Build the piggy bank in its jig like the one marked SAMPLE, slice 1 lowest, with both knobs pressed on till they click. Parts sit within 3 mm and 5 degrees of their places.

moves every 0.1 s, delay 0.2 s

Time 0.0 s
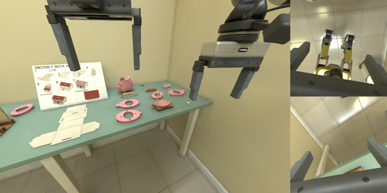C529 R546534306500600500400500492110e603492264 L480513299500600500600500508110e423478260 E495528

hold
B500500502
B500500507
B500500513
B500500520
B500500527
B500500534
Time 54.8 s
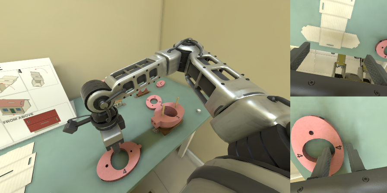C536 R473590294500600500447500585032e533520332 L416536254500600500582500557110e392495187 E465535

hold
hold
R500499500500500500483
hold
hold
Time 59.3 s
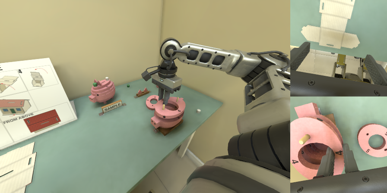C536 R520572334500600500440500580018e589528319 L416537254500600500582500557110e392495187 E465535

hold
hold
R500501500500500500511
hold
hold
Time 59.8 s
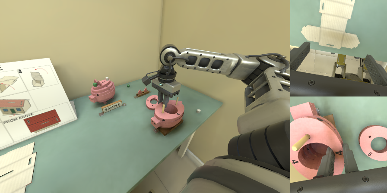C536 R520575334500600500440500580018e590529319 L416537254500600500582500557110e392495187 E465535

hold
R500494500
R500485500
R501480507500495500500
R501482520500486500503
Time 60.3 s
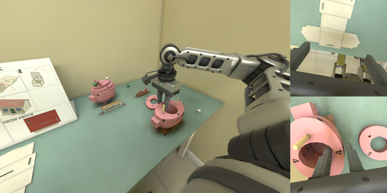C536 R520573334500600500440500580029e590529319 L416537254500600500582500557110e392495187 E465535

R501491533500476500506
R501503543500469499500e489495507
R501511546500467500503
R502512541500470500500
R502515530501478500500
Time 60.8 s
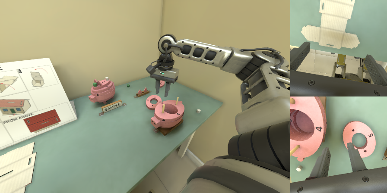C536 R520569350500600500414500551038e586527321 L416536254500600500582500557110e392495187 E465535

R500518516501488500500
R500516507501495500500
hold
hold
R500500500500500500500
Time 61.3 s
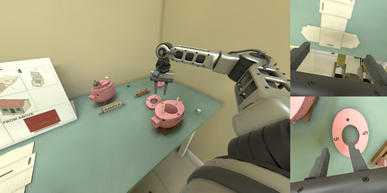C536 R521577361500600500403500524038e582528324 L416536254500600500582500557110e392495187 E465535

R500500500
hold
R500505499
R500516499
R501526500
R501532500
R501530499
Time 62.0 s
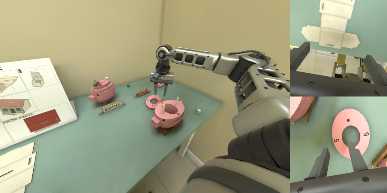C536 R521580361500600500403500524038e582529324 L416536254500600500582500557110e392495187 E465535

R500523500
R500514500
R500506500
hold
hold
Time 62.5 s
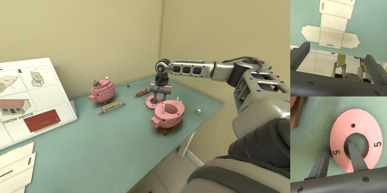C536 R521593361500600500403500524038e583533324 L416536254500600500582500557110e392495187 E465535

R500500500500501500482
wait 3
R500500500500500500495
hold
hold
R500490500500502500492
R500481500500507500500
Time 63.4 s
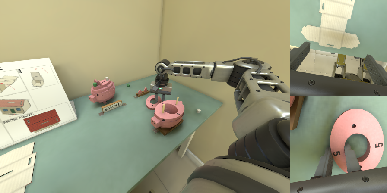C536 R521594361500600500403500525024e583533324 L416536254500600500582500557110e392495187 E465535

R499480498500519500500
R498484497500531500500e499493500
R498487497500537500500e499493500
R498488497500539500500e499494500
R498489497500540500500
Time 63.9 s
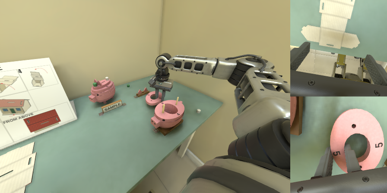C536 R521586360500600500414500551024e583531324 L416536254500600500582500557110e392495187 E465535

R498489496500539500500
R498489496500539500500
R498489497500540500500
R498489497500540500500
R499489497500539500500
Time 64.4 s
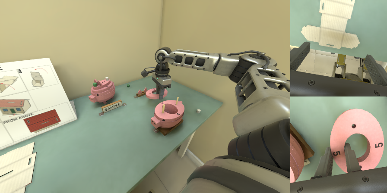C536 R520580358500600500472500596024e583529324 L416536254500600500582500557110e392495187 E465535

R499489497500539500500
R498489497500540500500
R498489497500540500500e500493499
R498489497500540500500
R498489496500540500500
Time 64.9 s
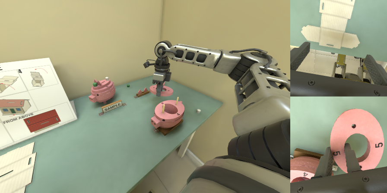C536 R519574357500600500546500589024e582527324 L416536254500600500582500557110e392495187 E465535

R498489496500539500500
R498489497500539500500
R498489497500540500500
R498489497500540500500
R498489497500539500500e499493499
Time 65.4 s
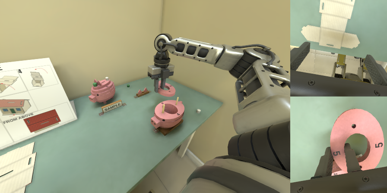C536 R518567355500600500595500532024e582525324 L416536254500600500582500557110e392495187 E465535

R499489497500539500500e499492499
R499489497500540500500e499493499
R498489496500539500500
R498490497500537500500
R498491498500531500500
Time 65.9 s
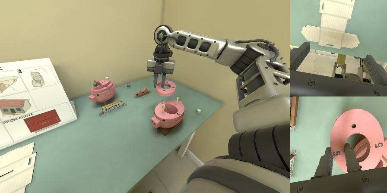C536 R517561353500600500591500458024e581522323 L416536254500600500582500557110e392495187 E465535

R499494498500523500500
R500497499500512500500
hold
R500500500
hold
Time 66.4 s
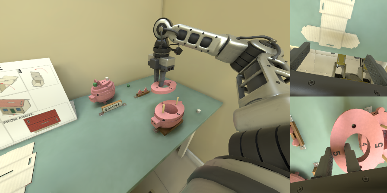C536 R516557352500600500560500420024e580520323 L416536254500600500582500557110e392495187 E465535

R500500498
R503501488
R506501477
R509501467
R510502462
R509505468
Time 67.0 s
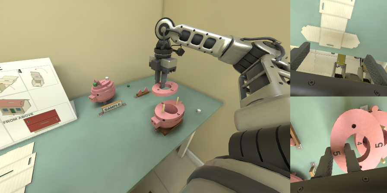C536 R517558347500600500560500420024e583521322 L416536254500600500582500557110e392495187 E465535

R506508478
R502510489
R500512497
R500518500
R500523500
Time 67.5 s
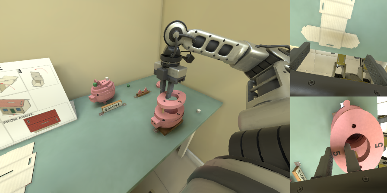C536 R521561332500600500560500420024e589524318 L416536254500600500582500557110e392495187 E465535

R500521500
R500515500
R500507500
hold
hold
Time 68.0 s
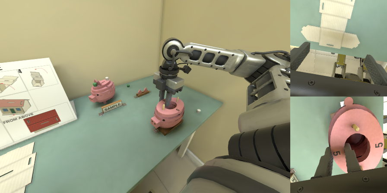C536 R521571332500600500560500420024e591528318 L416536254500600500582500557110e392495187 E465535

R500501500500500501511
hold
hold
R500500500
R500494500
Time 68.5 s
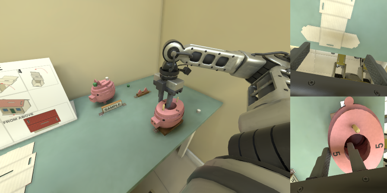C536 R521571332499600500560501420035e591528317 L416536254500600500582500557110e392495187 E465535

R500485500
R500475504501499499500e496490502
R501467510501498498500e493485503
R503473523502497497507
R505490539504494495500
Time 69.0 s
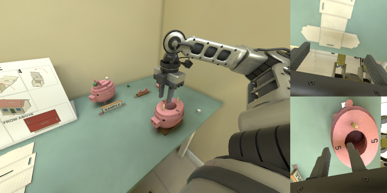C536 R521563334500600501561501420035e590526318 L416536254500600500582500557110e392495187 E465535

R506505550505492494505
R506512553505492494500
R506514553506492494506
R506514553507491494500
R506514554507491494505
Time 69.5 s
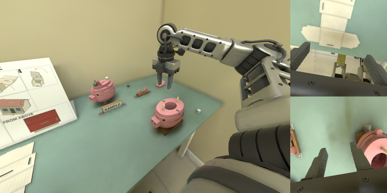C536 R524561357509599508570500428052e584522322 L416536254500600500582500557110e392495187 E465535

R505514554508492494500e482497509
R505514554508492494506
R505513554508491495500
R505514554508491495505
R505514554508492495500
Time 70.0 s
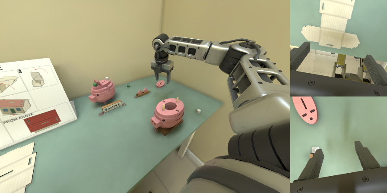C536 R527569387517596523580499441063e574522327 L416536254500600500582500557110e392495187 E465535

R505513553508492496505
R505513551508492496500
R504511544507493497503
R502508533506494498500
R501505520504496499500
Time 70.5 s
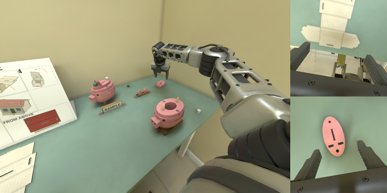C536 R530576415520590537588499453076e559525332 L416536254500600500582500557110e392495187 E465535

hold
R500501502
hold
hold
R500510500
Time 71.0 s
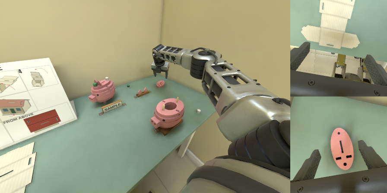C536 R531577422520588542590500457076e552528334 L416536254500600500582500557110e392495187 E465535

R501520499
R502527499
R501529499500501500500
R500525500
R500517500
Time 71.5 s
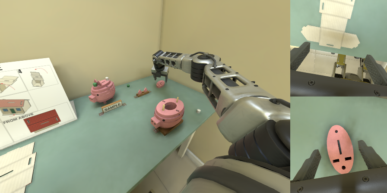C536 R531586422520588542590500457076e553531334 L416536254500600500582500557110e392495187 E465535

R500508500
hold
hold
R500500500500500500497
hold
hold
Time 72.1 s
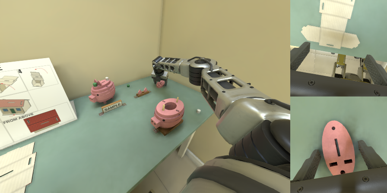C536 R532593422520588542590500456076e552535334 L416537254500600500582500557110e392495187 E465535

R500500500500500500497
hold
R499500500500500500497
hold
R500500500500500500497
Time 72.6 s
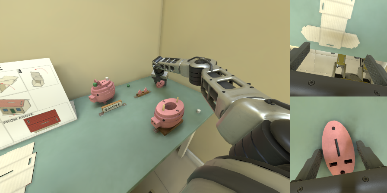C536 R532593422520588542590500456070e552535334 L416536254500600500582500557110e392495187 E465535

hold
R500500500500500500497
hold
R500500500500500500497
hold
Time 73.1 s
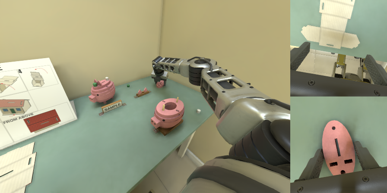C536 R531593422520588542590500456061e552535334 L416536254500600500582500557110e392495187 E465535

R500500500500500500497
hold
R500500500500500500497
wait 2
R500490498500500500497
R499480494500501500500
R496477480500504500500
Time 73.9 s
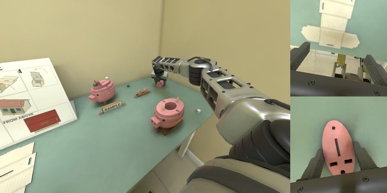C536 R531593422520588542590500456057e552535334 L416536254500600500582500557110e392495187 E465535

R493480465500506500500
R491480456500508500500e527482492
R490481452500509500500e522483492
R489481450499509500500
R490481450499509500500
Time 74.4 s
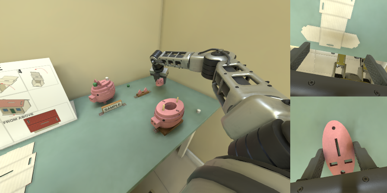C536 R528582408523588541586501449057e563527332 L416536254500600500582500557110e392495187 E465535

R490481451499509499500
R489481451499509499500
R488481451499509500500
R489481451499509500500
R489481451499509500500e497487498
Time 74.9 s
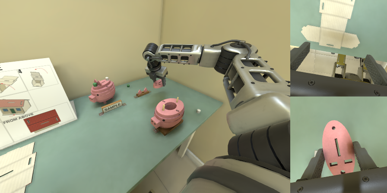C536 R522571381530588536577500436057e570521328 L416537254500600500582500557110e392495187 E465535

R489481451499509500500e494479496
R489482452499508500500e491472494
R490483455499508500500e489468492
R493487465499507500500e490471491
R495491476499505500500e492478492
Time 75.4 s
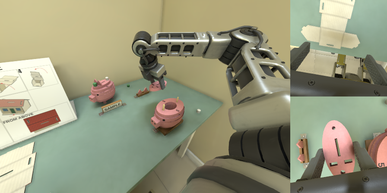C536 R516560354535588531566501425057e568512326 L416536254500600500582500557110e392495187 E465535

R497496487
hold
hold
hold
R504500493
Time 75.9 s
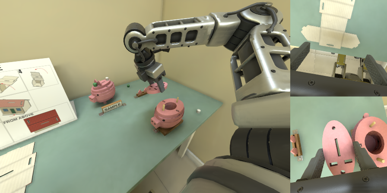C536 R514556343537588528560500420057e565503323 L416537254500600500582500557110e392495187 E465535

R510500486
R515500480
R519501476500501500500
R520501474
R519502475501500501500e518499490
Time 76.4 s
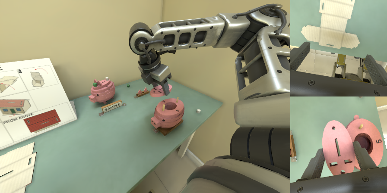C536 R519556336537588528560500420057e569504322 L416537254500600500582500557110e392495187 E465535

R514505481e513496490
R508508489e507498495
R503508495499501500500
R501507499
R500508500
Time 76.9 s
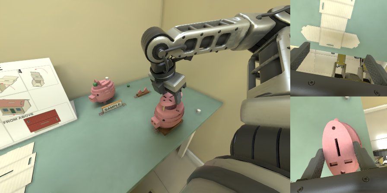C536 R526559326536589529560502420057e578504318 L416536254500600500582500557110e392495187 E465535

R500507500
R500504500
hold
hold
R500504500501500499500
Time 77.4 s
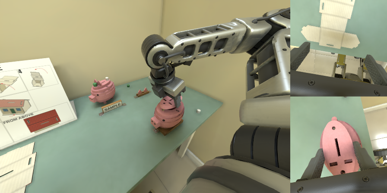C536 R526562326537589528559501419057e577505319 L416537254500600500582500557110e392495187 E465535

R500508500502500498500
R500510500
R500509500
R500506500
hold
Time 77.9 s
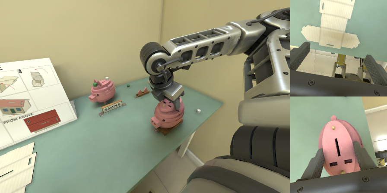C536 R527566326538587530559502419057e576505320 L416537254500600500582500557110e392495187 E465535

hold
R499500500500500500513
hold
R500500500
hold
R500498500
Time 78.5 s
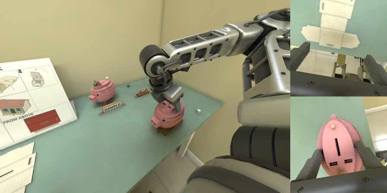C536 R526566326539587530559501419070e575505320 L416537254500600500582500557110e392495187 E465535

R500490500
R498481503500500501497
R491481515498500503500
R483487529496500505500e496497500
R477498538494499507497e492500504
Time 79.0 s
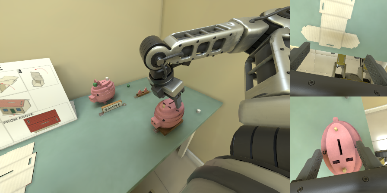C536 R525561327537588530559502419067e576505320 L416537254500600500582500557110e392495187 E465535

R473506543493499508500
R472510546493500509497
R472511546494500509500
R472511545494499509497
R472511546493499509500
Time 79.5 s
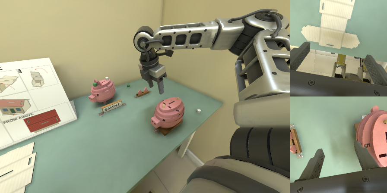C536 R512562349524596518559500419061e570506323 L416536254500600500582500557110e392495187 E465535

R472511546493499510497e469508512
R472511545494499510500
R473510542495500509497
R475511538495500507500
R483516526496499505497
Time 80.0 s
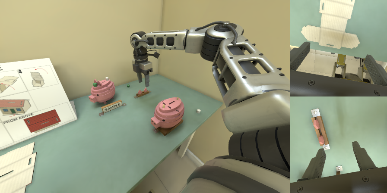C536 R497567374507600505560500420052e554511330 L416537254500600500582500557110e392495187 E465535

R491520513498499503500
R497514505500500502497
hold
R500500500500500500497
hold
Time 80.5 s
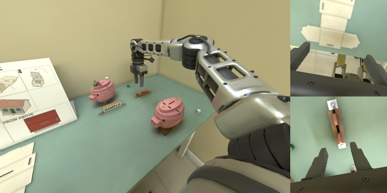C536 R491575384500600500560500420046e541518333 L416537254500600500582500557110e392495187 E465535

R500500500500500500497
R500500500
R500500500500500500497
hold
R500500500500500500497
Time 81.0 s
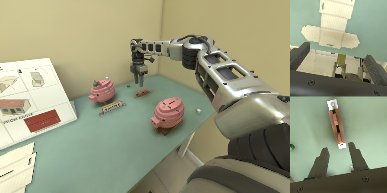C536 R491574384500600500560500420037e541518333 L416537254500600500582500557110e392495187 E465535

hold
R500500500500500500497
R500501500500500500486
R501506499
R502513499500501500500
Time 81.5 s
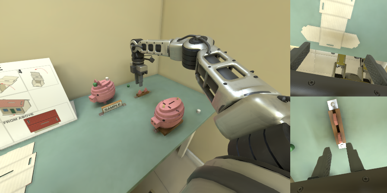C536 R491574384500600500560500420020e541518333 L416537254500600500582500557110e392495187 E465535

R502520499
R502524499500501500500
R501521500
R501516500
R500509500
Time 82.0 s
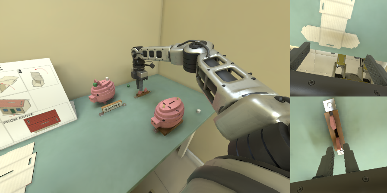C536 R492584383500600500559500419020e543521333 L416537254500600500582500557110e392495187 E465535

R500504500
hold
R500500500500500500480
hold
hold
